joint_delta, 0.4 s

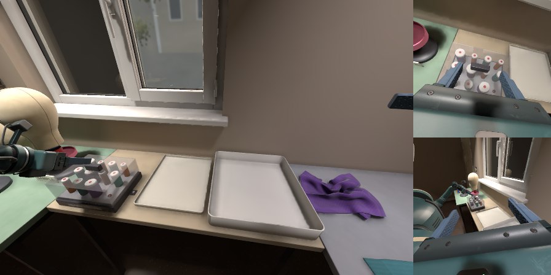R joints 14 52 67 138 -50 83 -4, 235 -274 430, 58 81 -7, 81 -56 17, 110. L joints 22 51 8 111 -120 80 1, 527 393 198, 75 -18 -64, -24 -97 0, 82. Torso joints 319. Base. Camera 119 -9 493, 86 -9 -50, -10 -99 0

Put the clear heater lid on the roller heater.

R500500500500500500500500 L490510520515514513505500 B500500500
